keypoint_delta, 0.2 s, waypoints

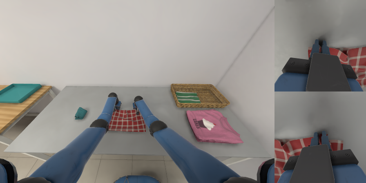R 2 783 601, -4 94 33, 99 0 15, 13. L -206 785 606, 3 98 20, 98 1 -19, 12. Base. Head 0 42. Camera 1601, 0 67 74, 100 0 0

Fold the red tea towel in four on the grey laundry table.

R501504500505501501496501500 L499505500498500499507501498 B500500500 E500501
